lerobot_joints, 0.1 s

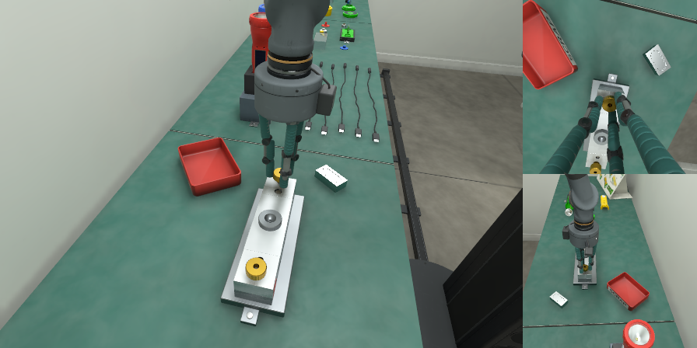R joints 3 -28 54 111 -4 18 -124, 529 136 90, -1 0 -100, -59 -81 1, 28. Torso joints 863. Camera 472 563 462, 16 -73 -66, -97 -24 2
{"j1.pos": 3.0, "j2.pos": -27.8, "j3.pos": 53.7, "j4.pos": 111.5, "j5.pos": -4.4, "j6.pos": 17.6, "j7.pos": -123.8, "grip.pos": 22, "t1.pos": 862.6}

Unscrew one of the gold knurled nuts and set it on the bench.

{"j1.pos": 5.6, "j2.pos": -31.4, "j3.pos": 53.9, "j4.pos": 110.6, "j5.pos": -4.4, "j6.pos": 18.3, "j7.pos": -147.5, "grip.pos": 16, "t1.pos": 862.6}
